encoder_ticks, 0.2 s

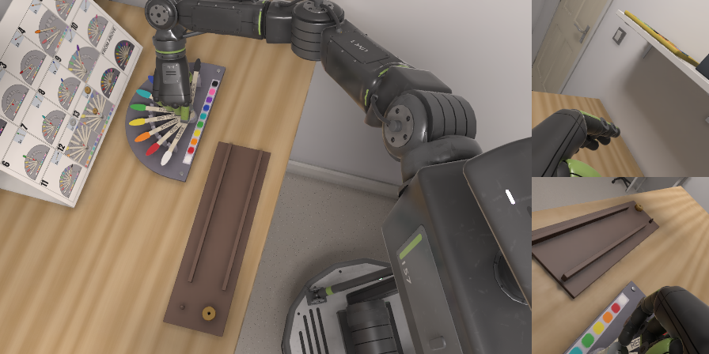R joints 26 63 -19 56 101 -93 -102, 388 -521 50, -1 0 -100, 18 98 -1, 7, tips 18 31 107, 18 61 109, 7 45 63, -10 43 56, -22 42 51. L joints 62 41 -43 139 22 -98 136, 491 130 412, 70 -62 -35, -65 -76 3, 96, tips 15 12 123, 21 -106 124, 4 -106 125, -13 -107 122, -28 -104 102. Torso joints 472. Base. Camera 309 59 1035, -6 -37 -93, -98 18 -1
2343,2766,1833,2690,3192,992,887,7,18,31,107,18,61,109,7,45,63,-10,43,56,-22,42,51,2751,2518,1562,3632,2296,928,3600,96,15,12,123,21,-106,124,4,-106,125,-13,-107,122,-28,-104,102,472,0,0,2048

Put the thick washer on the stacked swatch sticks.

2340,2761,1832,2683,3189,997,880,0,19,40,102,19,53,105,7,45,63,-11,43,56,-22,42,51,2751,2518,1562,3632,2296,928,3600,96,15,12,123,21,-106,124,4,-106,125,-13,-107,122,-28,-104,102,472,0,0,2048
